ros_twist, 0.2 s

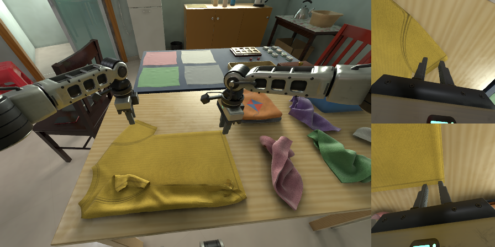R 489 -193 814, 0 0 -100, 100 6 0, 26. L 578 164 815, 0 0 -100, 100 7 0, 29. Base. Head -6 46. Camera 120 -8 1234, 69 -7 -72, -10 -99 0

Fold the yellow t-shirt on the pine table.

right_twist: {linear: {x: 0.031, y: -0.007, z: -0.058}, angular: {x: 0.01, y: 0.02, z: -0.23}}
right_gripper: {position: 0.026}
left_twist: {linear: {x: 0.048, y: -0.002, z: -0.058}, angular: {x: 0.00, y: 0.03, z: -0.23}}
left_gripper: {position: 0.029}
cmd_vel: {linear: {x: 0.000, y: 0.000}, angular: {z: 0.00}}
head: {pan: 0.00, tilt: 0.00}
